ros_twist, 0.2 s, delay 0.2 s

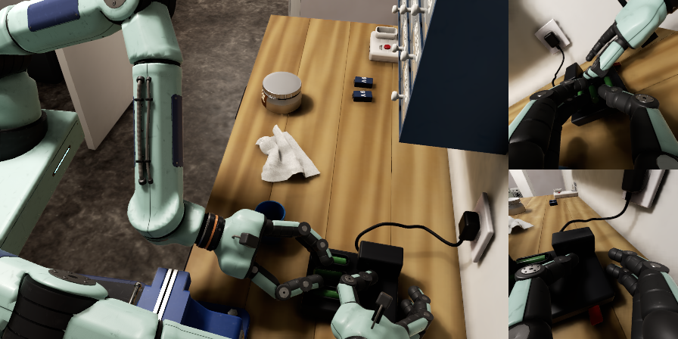R 881 -108 41, 33 85 -40, 91 -40 -9, 50, tips 0 -37 177, 15 35 178, -15 35 178. L 752 -97 65, 93 0 -37, -17 -89 -42, 16, tips 0 20 176, 15 -18 178, -15 -19 178. Camera 727 -585 805, -11 69 -72, 99 15 -1

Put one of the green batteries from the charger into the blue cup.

right_twist: {linear: {x: 0.000, y: 0.000, z: 0.000}, angular: {x: 0.00, y: 0.00, z: 0.00}}
right_gripper: {position: 0.048}
right_thumb: {thumb_x: 0.000, thumb_y: 0.000, thumb_z: 0.000}
right_index: {index_x: 0.000, index_y: 0.000, index_z: 0.000}
right_middle: {middle_x: 0.000, middle_y: 0.000, middle_z: 0.000}
left_twist: {linear: {x: -0.002, y: -0.006, z: -0.005}, angular: {x: 0.00, y: 0.00, z: 0.00}}
left_gripper: {position: 0.006}
left_thumb: {thumb_x: 0.000, thumb_y: -0.013, thumb_z: 0.003}
left_index: {index_x: 0.000, index_y: 0.017, index_z: -0.001}
left_middle: {middle_x: 0.000, middle_y: 0.013, middle_z: -0.001}
